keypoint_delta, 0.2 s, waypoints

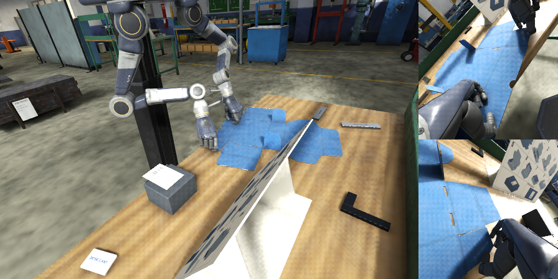R -33 514 760, -4 99 9, 30 10 -95, 19, tips 17 25 106, 16 74 109, 6 43 74, -10 40 66, -22 39 60. L 73 522 985, -6 100 8, -54 -10 83, 16, tips 17 -24 107, 17 -67 106, 6 -44 74, -10 -40 66, -21 -39 60. Base. Camera 521, -4 53 85, 100 8 0

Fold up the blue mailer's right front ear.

R504484507504500487497498516t500500500i501492498m500500500r500500500l501500500 L498506500497499508501501501t501500500i499496504m500500500r500500499l500500500 B500500500
